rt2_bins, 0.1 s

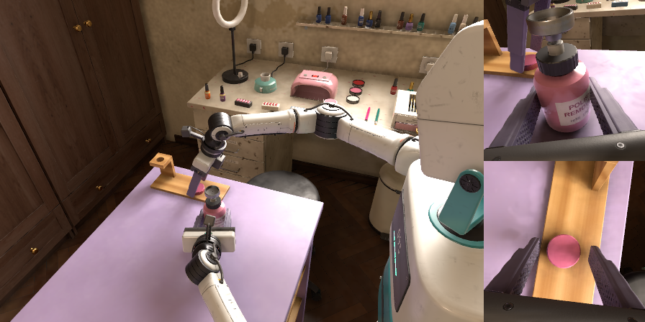R 682 -312 834, 39 -3 -92, -8 -100 0, 71. L 581 -207 835, 24 -91 -34, -97 -26 0, 63. Base. Camera 274 448 1594, 25 -74 -62, -96 -28 -4

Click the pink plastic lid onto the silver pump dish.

0 127 128 127 128 128 128 114 128 128 128 128 128 128 139 128 128 128
